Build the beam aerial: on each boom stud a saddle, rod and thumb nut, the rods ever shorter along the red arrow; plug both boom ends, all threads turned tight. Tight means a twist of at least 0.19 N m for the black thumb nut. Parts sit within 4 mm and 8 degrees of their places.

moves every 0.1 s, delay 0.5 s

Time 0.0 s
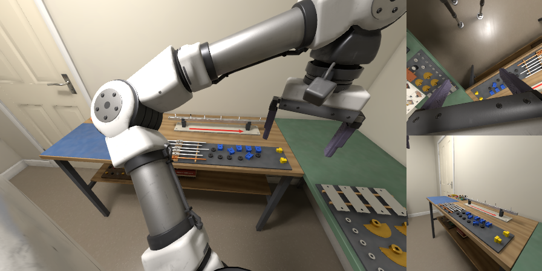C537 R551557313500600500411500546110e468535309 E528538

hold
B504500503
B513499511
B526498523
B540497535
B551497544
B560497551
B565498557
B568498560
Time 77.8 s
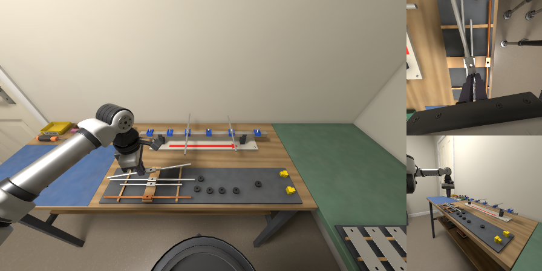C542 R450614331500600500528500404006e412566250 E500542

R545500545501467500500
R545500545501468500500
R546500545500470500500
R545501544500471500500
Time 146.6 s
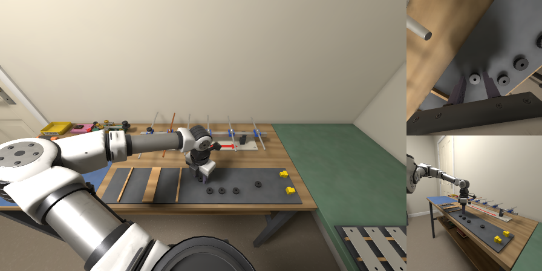C542 R498643336500600500578500438038e425559290 E500542

hold
R500488500
R500475500500497500500
R500461500499484500500e498493491
R499453500499469500500e498493490
R496451505499459500500e497497492
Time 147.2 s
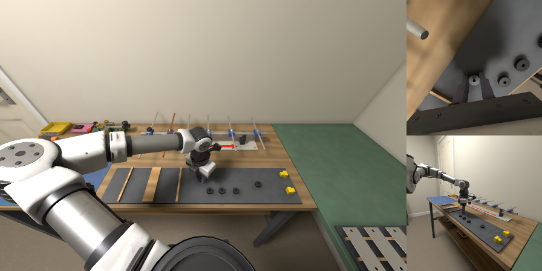C542 R498643336500600500578500438024e424559290 E500542

R492453512500454500500e500492494
R484465525500450500500e499502500
R478477535500447500500e502500504
R474489542499444500500e505495507
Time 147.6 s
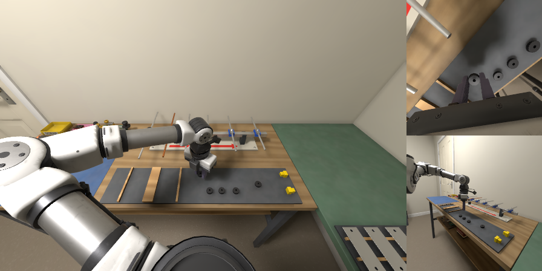C542 R498632337500600500586500449024e424555288 E500542

R472495544500442500500e506498510
R472499544500440500500e505505513
R472501544500439500500e507503515
R472500544500440501500e511496516
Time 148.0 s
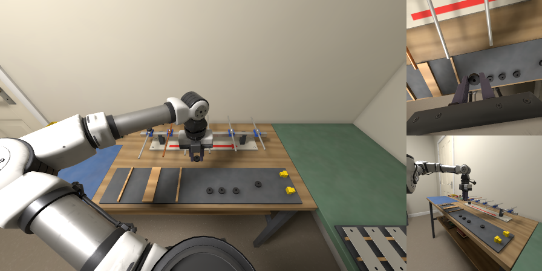C542 R492615345500600500598500522024e424554286 E500542

R472500544500442501500
R472500544500446500500
R472500544500449500500
R473501544500452500500
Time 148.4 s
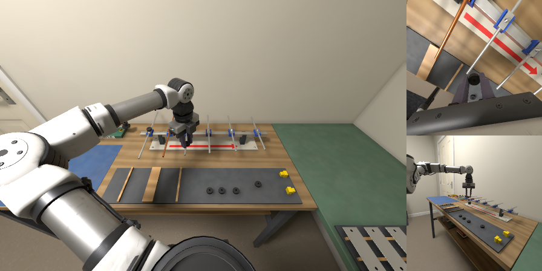C542 R483613361501600499559500581024e426554289 E500542

R475502541500456501500
R480506532501467501500
R487509520501478501500
R494507509501489500500
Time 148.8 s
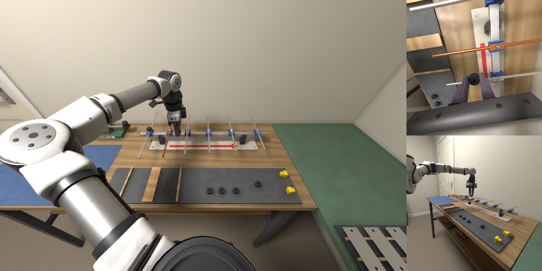C542 R470613381501600499475501597024e432553298 E500542

R499503503500496500500
hold
hold
R500500500
